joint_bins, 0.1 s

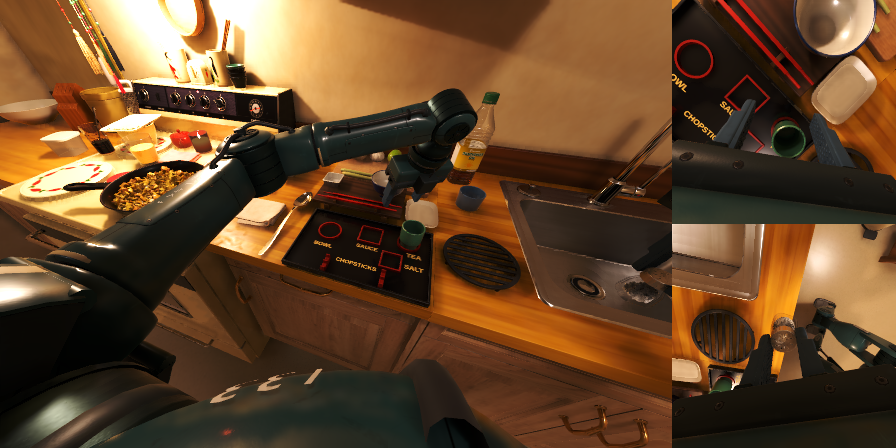R joints 139 60 -125 110 -66 90 108, 403 -300 187, 1 0 -100, -91 -42 -1, 28. L joints 89 8 -79 74 66 -103 96, 561 33 116, 28 19 -94, 57 -82 0, 65. Torso joints 402. Base. Head 20 42. Camera 108 28 421, 70 25 -67, 34 -94 0

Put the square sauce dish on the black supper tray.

129 128 128 127 129 129 128 44 129 139 129 130 129 134 109 158 126 128 128 128 128 128
